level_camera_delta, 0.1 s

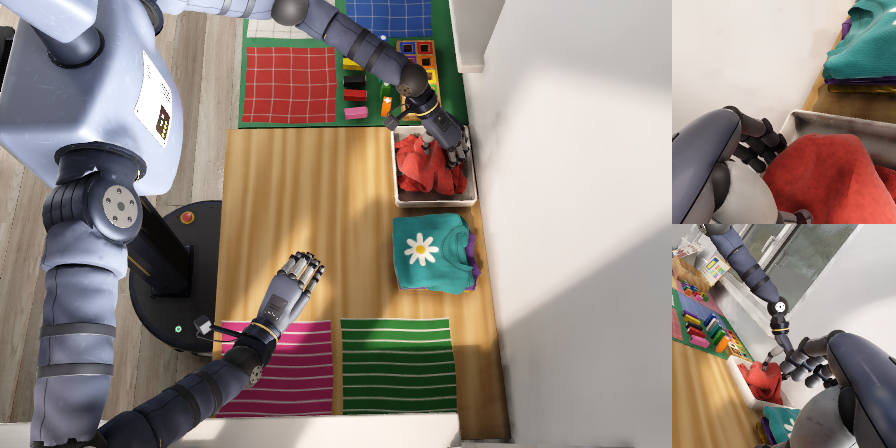R -71 1022 299, 31 77 56, 37 -64 67, 71, tips 15 4 124, 21 90 125, 4 90 126, -13 90 121, -27 91 108. L 261 1142 634, 9 99 -6, -78 11 62, 48, tips 15 -13 125, 21 -76 125, 4 -76 125, -12 -78 122, -27 -77 109. Base. Camera 1985, 1 93 37, 100 -1 0

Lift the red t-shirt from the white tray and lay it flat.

R501501499500500500499t500501500i500500500m500500500r500499500l500500500 L501501500500500500492t500496500i500505500m500505500r500505500l500505500 B500500500
